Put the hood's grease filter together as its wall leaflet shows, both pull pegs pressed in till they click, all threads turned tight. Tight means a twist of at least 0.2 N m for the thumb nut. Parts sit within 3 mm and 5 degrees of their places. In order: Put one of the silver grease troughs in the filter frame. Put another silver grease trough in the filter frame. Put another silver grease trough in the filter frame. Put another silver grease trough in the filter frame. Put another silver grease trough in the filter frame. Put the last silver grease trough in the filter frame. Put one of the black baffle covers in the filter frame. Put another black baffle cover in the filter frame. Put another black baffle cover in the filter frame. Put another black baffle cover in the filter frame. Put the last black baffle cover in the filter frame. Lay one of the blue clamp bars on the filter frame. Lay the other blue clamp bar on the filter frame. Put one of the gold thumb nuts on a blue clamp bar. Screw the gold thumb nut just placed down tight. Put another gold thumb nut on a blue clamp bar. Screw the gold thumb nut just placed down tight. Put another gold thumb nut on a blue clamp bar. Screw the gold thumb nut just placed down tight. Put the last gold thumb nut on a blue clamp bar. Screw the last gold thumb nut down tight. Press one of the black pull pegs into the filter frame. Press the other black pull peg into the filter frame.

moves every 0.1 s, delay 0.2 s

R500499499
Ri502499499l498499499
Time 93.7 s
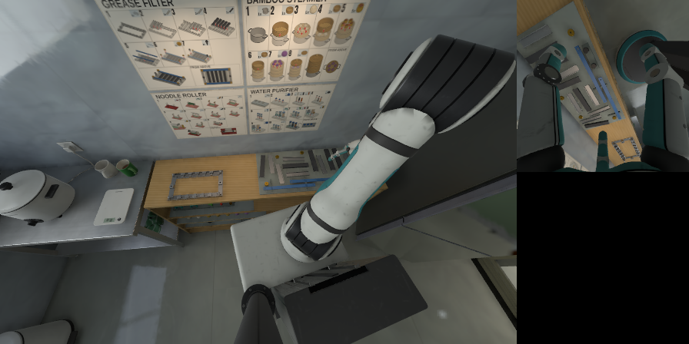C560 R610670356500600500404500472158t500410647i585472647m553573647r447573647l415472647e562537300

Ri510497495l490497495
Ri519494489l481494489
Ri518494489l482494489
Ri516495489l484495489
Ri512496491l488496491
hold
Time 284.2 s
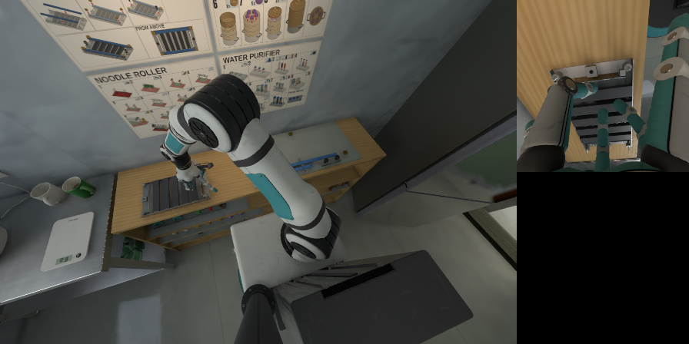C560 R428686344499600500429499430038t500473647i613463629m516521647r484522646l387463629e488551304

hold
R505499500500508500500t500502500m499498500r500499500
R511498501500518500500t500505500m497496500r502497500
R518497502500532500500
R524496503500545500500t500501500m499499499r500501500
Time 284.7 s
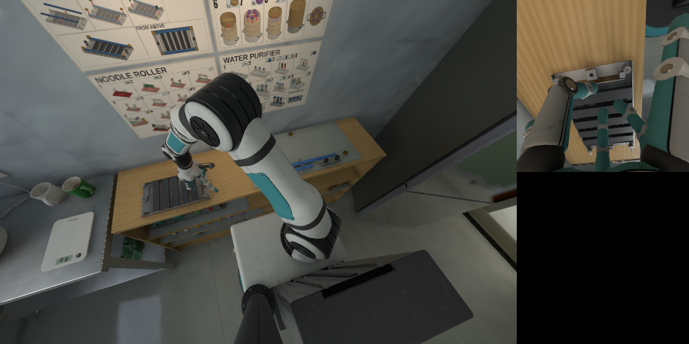C560 R430686345500600500421500439035t500475647i613463629m515520647r485521646l387463629e490550304

R528496504500552500500t500504498i499501501m497496498r502497499l501500501
R529496504500554500500t500501500i500501500m500499500r501499500l499500500
R529496504500555500500t500501500r500499500l500500501
R529496503500556500500t500504499i498500501m498497499r502497499l502501502
R530496503500556499500t500509496i494501505m495494496r504494497l505502505
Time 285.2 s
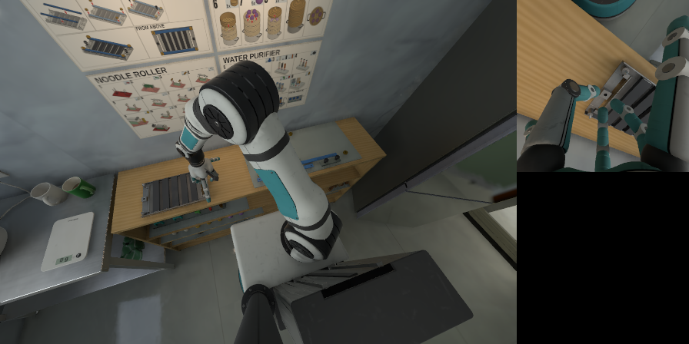C560 R443684346500600500402500518027t500479646i612464630m512517646r487518646l387463629e496546304

R530496504500556499500t500499501i501499499m500501501r501500501l499500499
R529497504500556500500m502503502
R529496504500555500500m503504502
R530496504500555500500
R529496504500556500500
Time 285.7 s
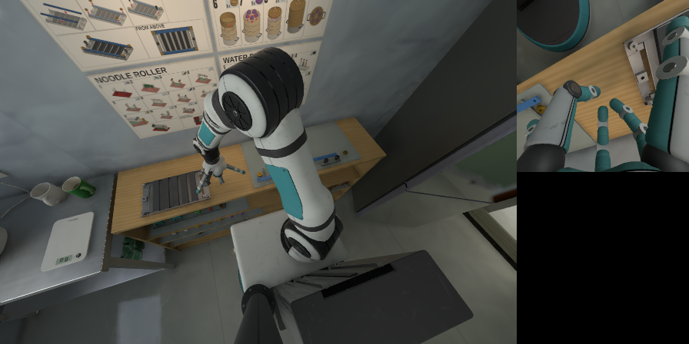C560 R458683348500600500466500594025t500479646i612463630m512516646r488517646l388464630e504541303

R529497504500556500500
R529496504500555500500
R530496503500555500500
R530496503500556499500
R529496504500556499500
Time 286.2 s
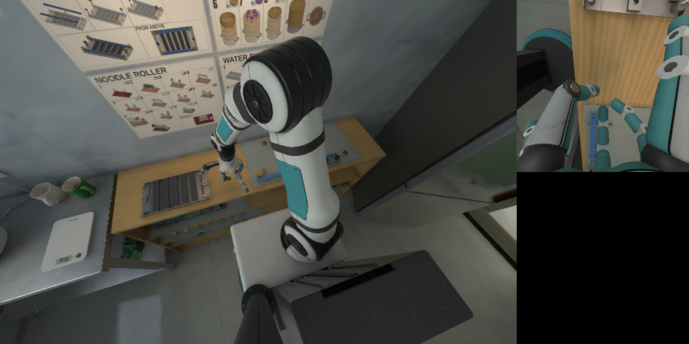C560 R475681351499600500571501570027t500478647i612463629m513517646r488518647l387464629e514537302

R529496504500555500500
R530497504500555500500
R529496504500556500500
R529497503500556499500
R529496504500553499500
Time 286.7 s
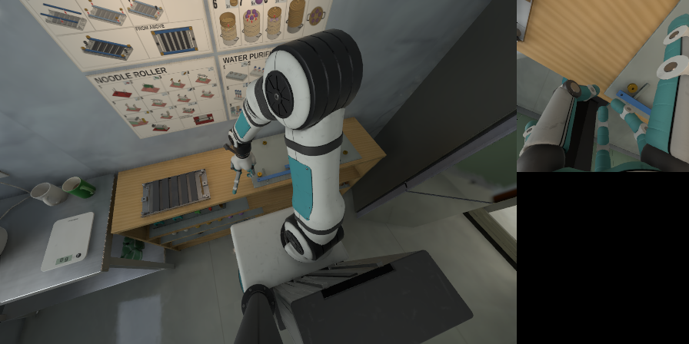C560 R490679353499600500596501474027t500478647i612463629m513517646r488518647l387464629e521535301

R528496504500543499500
R526497503500532500500
R520498502501518500500
R514498501501508499500
R507498500500502499500
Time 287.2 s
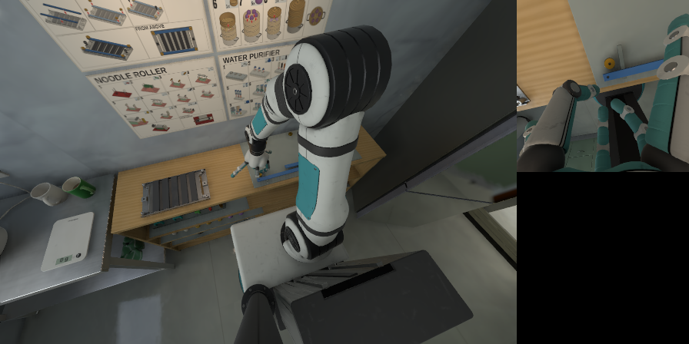C560 R503678355499600500556500417027t500478647i612463629m513517646r488518647l387464629e526533299

hold
hold
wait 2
R501500500
hold
hold
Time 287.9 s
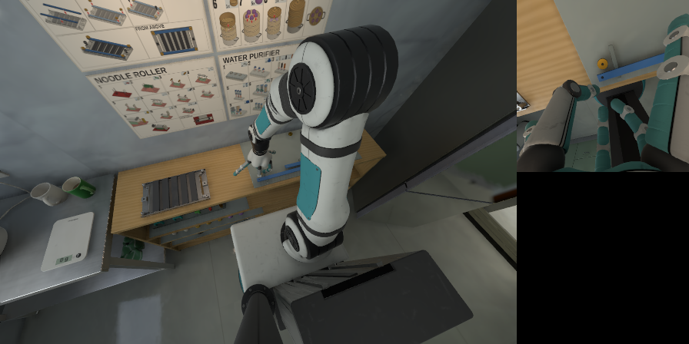C560 R505678355500600500555500416027t500478647i612463629m513517646r488518647l387464629e527533299

R501499500
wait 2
R510503502500502500500
R521506505500505500500
R536511509500508500500
R548515513500511500500
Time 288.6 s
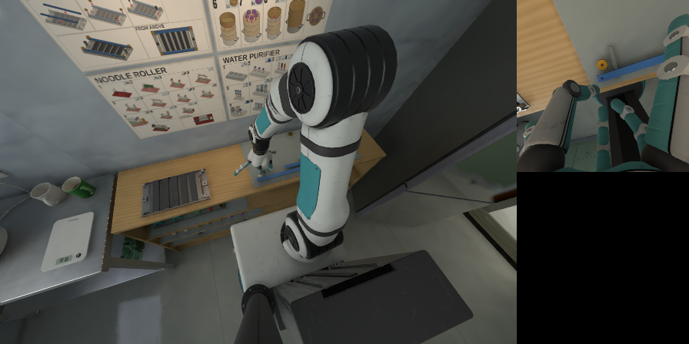C560 R506678356500600500554500416027t500478647i612463629m513517646r488518647l387464629e527533300

R554517515500512500500
R554518515501512500500
R548520513501511500500
R539522510500509499500
R524525506500506499500
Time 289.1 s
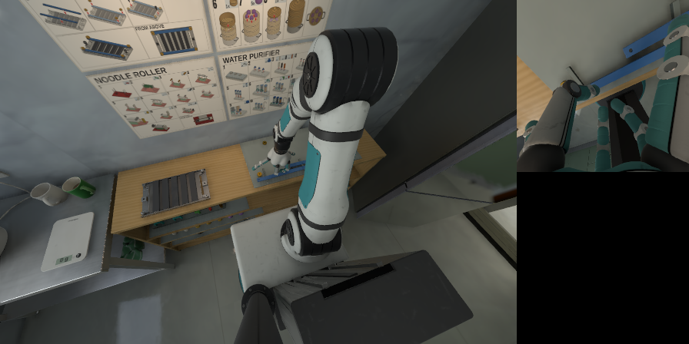C560 R530687362499600500537500407027t500478647i612463629m513517646r488518647l387464629e534537309

R510526502
R503522500
R501516499
R501510499
R500505499
